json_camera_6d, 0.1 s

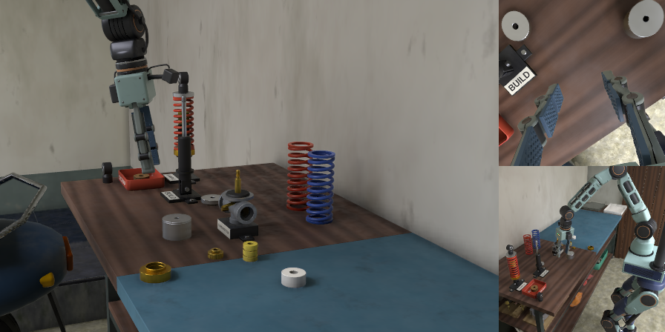R -207 -14 1393, 15 96 24, -2 24 -97, 57. Base. Camera 441, 1 -97 -24
{"arm": {"position": [-0.207, -0.014, 1.393], "rotation": [0.989, -0.141, -0.055, -0.019, 0.245, -0.969], "gripper": 0.057}, "base": [0.000, 0.000, 0.000]}

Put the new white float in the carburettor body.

{"arm": {"position": [-0.184, -0.001, 1.346], "rotation": [0.990, -0.124, -0.065, -0.034, 0.237, -0.971], "gripper": 0.057}, "base": [0.000, 0.000, 0.000]}
